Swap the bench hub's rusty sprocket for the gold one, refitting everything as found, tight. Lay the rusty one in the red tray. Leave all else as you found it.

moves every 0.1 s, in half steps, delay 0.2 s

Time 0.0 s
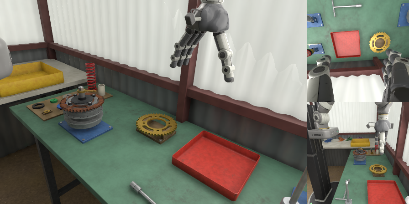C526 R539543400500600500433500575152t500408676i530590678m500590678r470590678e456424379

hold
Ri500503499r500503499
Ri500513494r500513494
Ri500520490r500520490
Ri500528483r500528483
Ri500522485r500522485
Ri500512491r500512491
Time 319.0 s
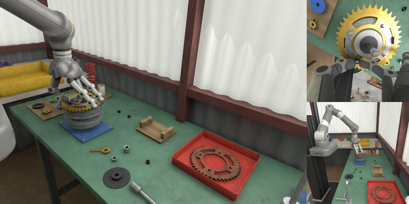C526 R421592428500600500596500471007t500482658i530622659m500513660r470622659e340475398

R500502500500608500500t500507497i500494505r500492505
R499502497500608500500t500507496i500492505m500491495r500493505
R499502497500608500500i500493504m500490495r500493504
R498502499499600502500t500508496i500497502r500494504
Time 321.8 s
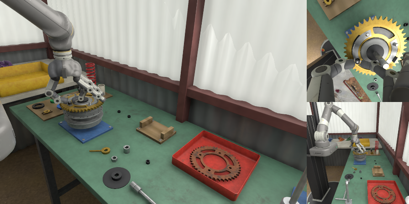C526 R421592428500600500594500534013t500481658i530624657m500517660r470625657e350464392

R500498500500504500500t500505500m500495500
R500500500500510500500t500505500m500495500
R502500501500520500500t500500499m500495500
R502500501500556500500t500501498m500497498
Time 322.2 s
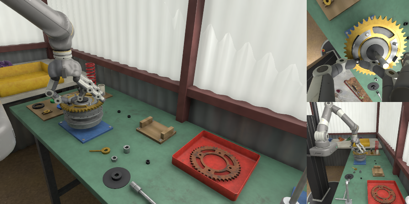C526 R421592428500600500595500531007t500483659i530624657m500514660r470624657e350465392

R501502498500592500500t500503497i500496504m500495497r500498502e443560535
R499502497500606500500t500505497i500495505m500495497r500496504
R501500498500608500500t500506498i500493506m500494497r500494505
R501500498500608500500m500493496r500494505
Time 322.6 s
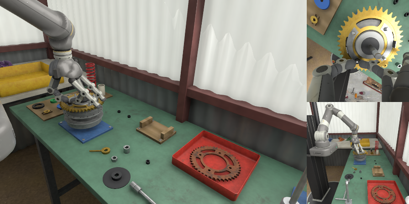C526 R421592428500600500598500481007t500483658i530623658m500513660r470624658e343472397

R500502500500608500500t500506497i500496503m500492496r500495504
R500502500500606500500t500507496i500494504r500494504
R501502498500606500500i500493505m500490495r500495504e466584531
R501502498500608500500t500507496i500492505m500490494r500494504
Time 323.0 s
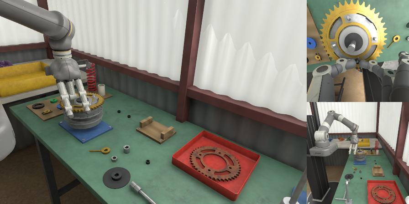C526 R421592428500600500560500420006t500483658i530617663m500513660r470618663e332488404

R500502500500600500500t500508496i500493505m500489494r500494504
R501502498499560502500t500508495i500493504m500488493r500496503
R501502498499520502500t500509495i500494504r500495503
Rm500487493
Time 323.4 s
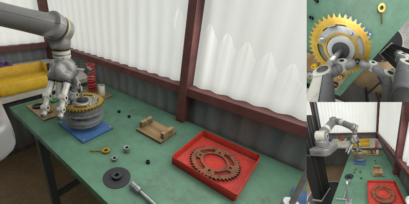C526 R421592428500600500483500401006t500483659i530609669m500513660r470610668e325506410

Ri500495503m500486492r500497501
Rt500507496i500497501m500489494r500499501
Rt500503499i500500499m500496498r500501500
R501502498498498499500t500499500i500503498m500501500r500501500
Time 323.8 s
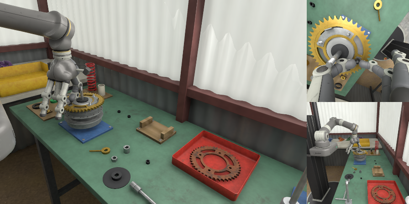C526 R421592428500600500474500403006t500483659i530602674m500513660r470605671e325508411

R501502498498492499500t500498500m500502500
R501502498500478500500t500496500m500504500
R503500499500442500500
R503500499500408500500
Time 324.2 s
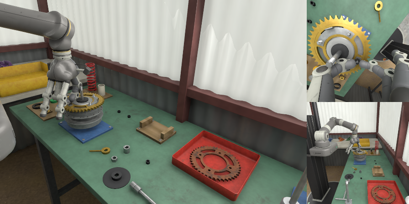C526 R421592428500600500477500403007t500482658i530603672m500513660r470606671e325507410

R502498501500394500500t500499500i500505497r500504497
R500498500500392500500t500501500i500512492r500509493
R500500500500392500500i500515490r500514490
R502500501500392500500i500513490r500512490
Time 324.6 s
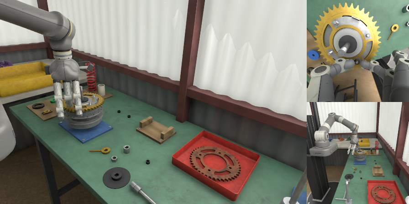C526 R421592428500600500546500411014t500479658i530606671m500517660r470608670e329494407

R501498503500392500500i500509493r500509493e543432468
R499498502500394500500i500506495r500505496
R500500500500394500500t500501499i500504497r500503497
R502500501500400500500r500501499
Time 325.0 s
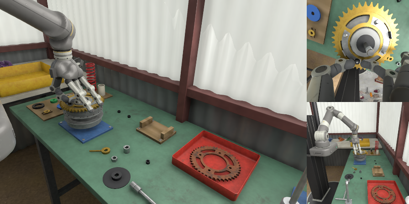C526 R421592428500600500597500475013t500480659i530621660m500517660r470623659e339477399

R502498501500438500500i500501499r500501499
Rr500504496
hold
hold
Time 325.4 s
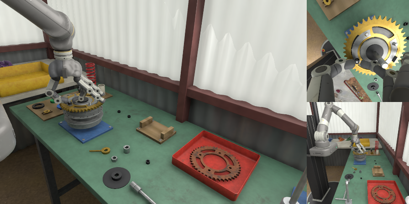C526 R422592428500600500594500533012t500481658i530624657m500517660r470622660e350465393

R500500500t500504500m500496500r500503497
R498502499500502500500t500505500m500495500r500503497
R498502499500508500500m500495500
R500500500500522500500t500499500m500498500
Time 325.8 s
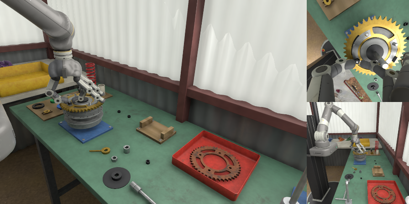C526 R421592428500600500595500533011t500482658i530624657m500516660r470621660e350465393

R503500499500556500500t500502498i500498502m500494497r500503498e460538523
R501502498500590500500i500495505m500495497r500501499
R498502499500606500500t500505497i500493506m500495497r500499501
R501502498500610500500i500493505m500494497r500496504
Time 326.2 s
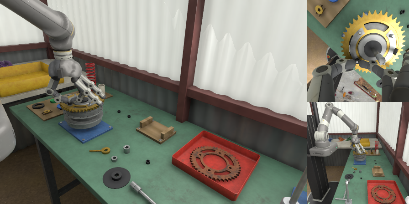C526 R421592428500600500600500502007t500482658i530624658m500513660r470622660e346469395

R501502498500608500500t500505497i500496503m500493496r500494505
R499500497498608499500t500506497i500494504m500492496
R498500499500608500500i500492505r500496503
R498502499500608500500t500507496i500492505m500491495r500496503
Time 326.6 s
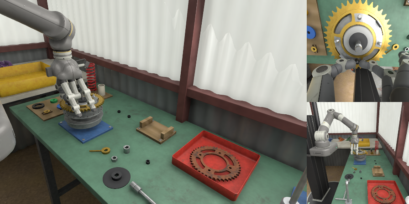C526 R421592428500600500576500434007t500483658i530616664m500513660r470618662e334484403

R498502499500608500500i500493505m500490495r500496503
R500502500500600500500t500508496i500494504r500495503e477580525
R501502498500560500500i500494503m500489494r500496503
R501502498500520500500t500509495i500495503m500488493r500495503
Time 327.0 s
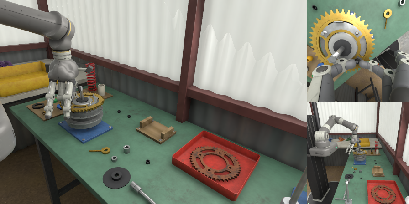C526 R421592428500600500492500400006t500483658i530607670m500513660r470613667e326502409

Ri500495502m500487493r500495503
Ri500496502
Rt500507496m500489494
Rt500503499i500501500m500496499r500501499
R501502498499496502500t500499500i500503499m500501500r500502499
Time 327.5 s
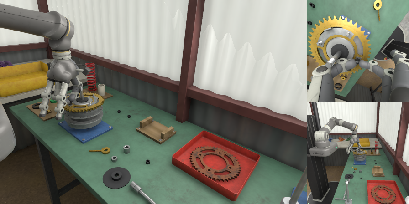C526 R421592428500600500474500404006t500483658i530600673m500513660r470606671e325508410

R501502498499490502500t500498500m500502500
R501502498498478499500t500496500m500504500
R501500498500442500500t500497500m500503500
R502500501500408500500
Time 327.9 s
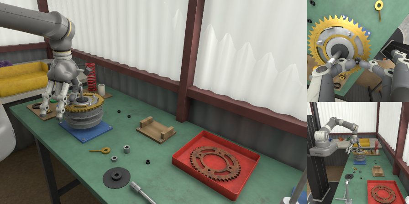C526 R421593428499600500479500402008t500482658i530602673m500514660r470608670e325507411

R502500501500394500500i500504497m500501500r500503498
R502498501500392500500t500501500i500513492m500501500r500510493
R502498501500392500500i500516489r500512491
R502498501500394500500t500501500i500514490r500511491e536432469
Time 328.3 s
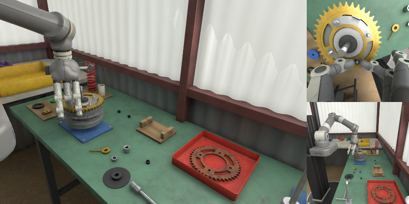C526 R421593428499600500546500411013t500480658i530604672m500516660r470609669e330494407

R499500502500394500500i500509493r500507494
R500500500500392500500i500506495r500505496
R502498501500392500500i500504497
R502498501500400500500i500503498r500502499e550442467
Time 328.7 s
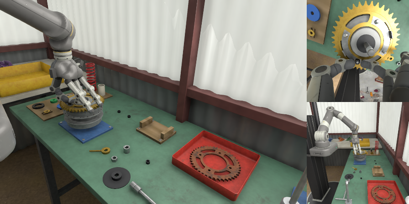C526 R421593428500600499597500475013t500480658i530621660m500517660r470622659e339478400

R499500502501440498500
R497500501500482500500i500500499
R498500499500498500500r500501499
Ri500502498
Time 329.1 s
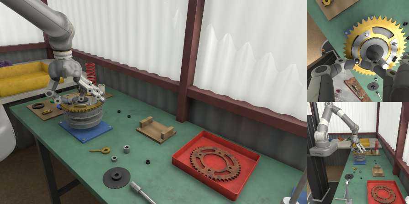C526 R421593428500600500594500533013t500480658i530624658m500517660r470624658e349466393

hold
Rt500504500i500504496m500496500
Rt500505500m500495500
R500500500500502500500t500505500i500503497m500495500
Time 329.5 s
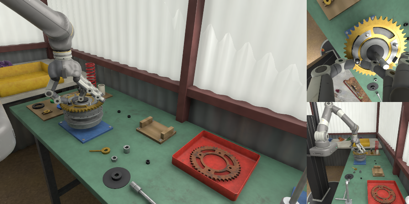C526 R421592428500600500594500533013t500481658i530622660m500517660r470623658e349466393

R500500500500510500500t500499500m500495500
R503500499500522500500t500502498i500504497m500495497r500500499
R501502498500556500500i500501499r500498501
R499502497500590500500t500505498i500499500m500495497r500498502
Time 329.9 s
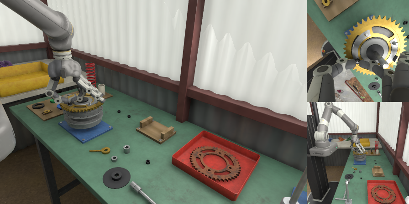C526 R421592428500600500596500528007t500483659i530621661m500513661r470623658e348466393

R499500497500606500500t500505498i500497502r500499500e443570539
R501500498500608500500i500494505m500493497r500500499
R501502498500608500500t500505497i500493505m500492496r500499501
R501502498500608500500t500506497i500492506
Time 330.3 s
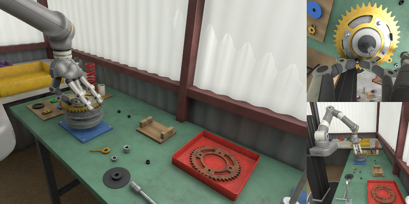C526 R421592428500600500596500471006t500483658i530620661m500513660r470618663e339477399

R499502497500608500500i500494504m500491495r500501499
R498502499500608500500t500507496i500493505m500490495r500499500
R498502499500608500500
R500502500500600500500t500508496i500494504m500489494r500495504e477580525
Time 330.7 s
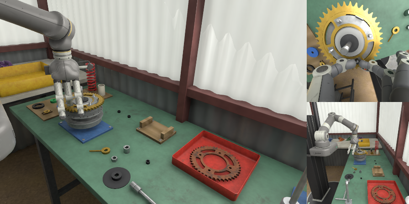C526 R421592428500600500532500405006t500483658i530611667m500513660r470615665e330493406

R500502500500560500500t500508495m500488493r500492505
R501502498500520500500
Rt500509495i500497501m500487493r500497502
Rt500510494i500497502m500486492r500495503
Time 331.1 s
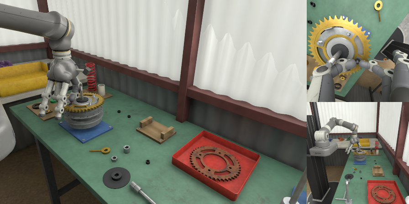C526 R421592428500600500475500403006t500483658i530605671m500513660r470611668e325508411

Rt500507496i500498501m500489494
Rt500503499i500501500m500496498r500498501
R501502498499496502500t500499500i500502499m500501500r500502498
R501502498499490502500t500497500m500502500r500503498
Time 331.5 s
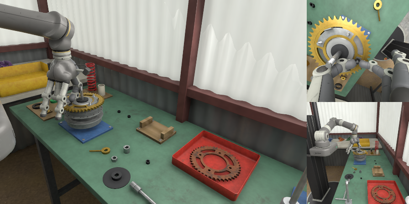C526 R421592428500600500474500404006t500483658i530602673m500513660r470603673e325509411

R501502498500478500500t500496500m500504500
R501500498500444500500
R502500501500408500500
R502500501500394500500i500503498r500502499
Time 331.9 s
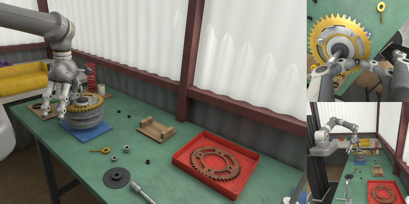C526 R421593427499600500488500401011t500480658i530604672m500515660r470606671e325507410

R502498501501392498500t500501500i500511492m500501500r500510493
R502498501501392498500i500513491r500514490
R500500500500392500500t500501500i500513490r500513491
R500500500498392499500t500501500i500508494e542434467
